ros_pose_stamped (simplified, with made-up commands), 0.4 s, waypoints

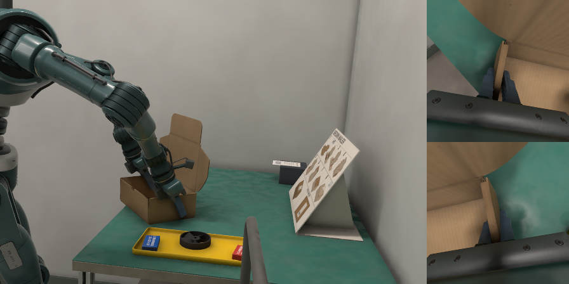R 486 -231 786, 46 4 -89, 7 -100 0, 9. L 469 -4 807, 46 1 -89, 6 -100 2, 15. Base. Camera -43 -1393 1251, 47 86 -19, 88 -46 6
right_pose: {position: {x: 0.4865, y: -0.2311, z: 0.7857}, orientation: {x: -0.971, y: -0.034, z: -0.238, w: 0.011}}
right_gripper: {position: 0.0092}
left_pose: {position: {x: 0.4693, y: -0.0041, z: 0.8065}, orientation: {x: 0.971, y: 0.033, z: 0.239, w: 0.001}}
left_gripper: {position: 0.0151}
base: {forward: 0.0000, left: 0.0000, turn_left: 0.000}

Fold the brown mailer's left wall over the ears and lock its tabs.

right_pose: {position: {x: 0.4860, y: -0.2323, z: 0.7776}, orientation: {x: -0.969, y: -0.034, z: -0.245, w: 0.010}}
right_gripper: {position: 0.0048}
left_pose: {position: {x: 0.4713, y: -0.0021, z: 0.7840}, orientation: {x: 0.970, y: 0.030, z: 0.241, w: -0.011}}
left_gripper: {position: 0.0093}
base: {forward: 0.0000, left: -0.0001, turn_left: 0.000}
